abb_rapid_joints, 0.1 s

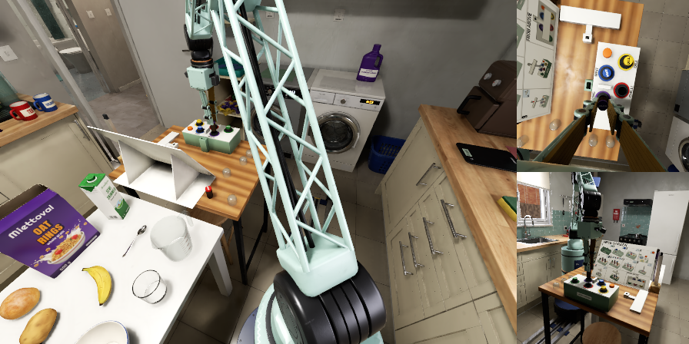R joints 21 40 83 0 57 -46, 840 -311 170, 0 1 -100, 42 -91 0, 24. Torso joints 85. Base. Camera 39 152 659, 52 -51 -69, -70 -71 0
MoveAbsJ [21.1,39.6,83.2,0.4,57.3,-46.5], vmax, fine, tool0;
g_MoveTo 24.3;
Set_torso [85.0];
Set_base [0.0,0.0,0.0];

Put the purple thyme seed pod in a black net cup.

MoveAbsJ [21.1,39.8,83.4,0.4,56.9,-46.5], vmax, fine, tool0;
g_MoveTo 20.4;
